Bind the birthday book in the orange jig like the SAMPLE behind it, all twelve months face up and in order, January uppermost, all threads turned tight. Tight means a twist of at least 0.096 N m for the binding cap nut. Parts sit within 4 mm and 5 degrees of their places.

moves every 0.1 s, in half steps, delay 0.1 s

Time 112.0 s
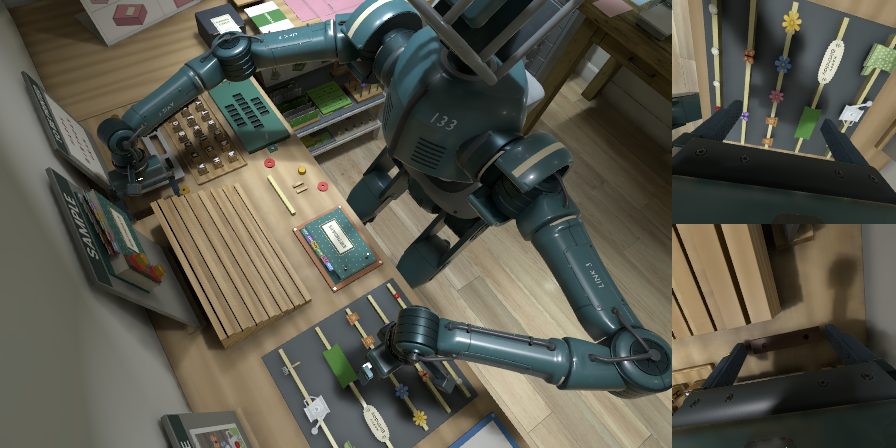C560 R411733383512598483416500445110e459664442 L546710290500600500416500446110e620645279

R500508500
hold
hold
hold
hold
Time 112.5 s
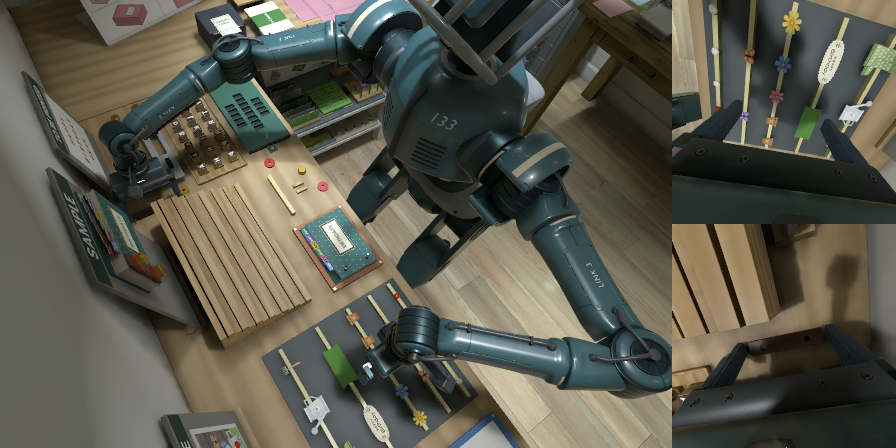C560 R411734383512598483416501445110e460665441 L546710290500600500416500446110e620645279

hold
hold
R500502500499500502484
hold
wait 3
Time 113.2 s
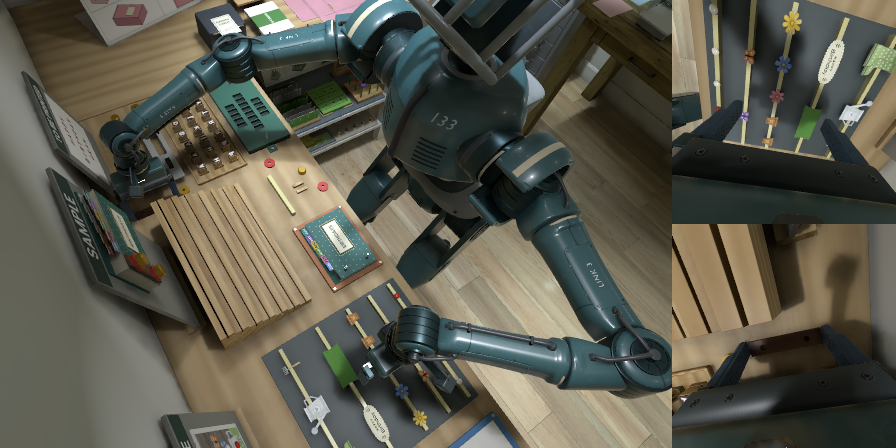C560 R412734384511598483416500445100e460665442 L546710290500600500416500446110e620645279

R498502499500500500493
R504488502500500500504
R515464510
R528432520
